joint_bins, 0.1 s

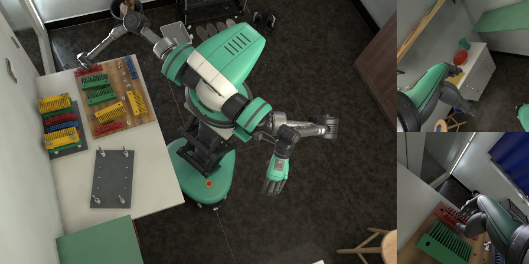R joints 66 101 -99 82 59 -65 114, 210 -747 90, 1 0 -100, -42 -91 0, 23, tips 16 28 124, 21 66 125, 4 65 125, -12 64 121, -28 62 110. L joints 93 129 -34 140 109 -98 44, 198 401 482, 1 0 -100, -87 -50 -1, 96, tips 15 12 123, 21 -106 124, 4 -106 125, -13 -107 122, -28 -104 102. Torso joints 333. Base. Camera 727 388 1766, -35 -22 -91, -65 75 7

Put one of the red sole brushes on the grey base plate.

126 134 133 145 121 129 124 21 128 128 128 128 128 128 128 128 128 128 128 128 128 128 128 128 128 128 128 128 128 128 255 128 128 128 128 128 128 128 128 128 128 128 128 128 128 128 128 128 128 128
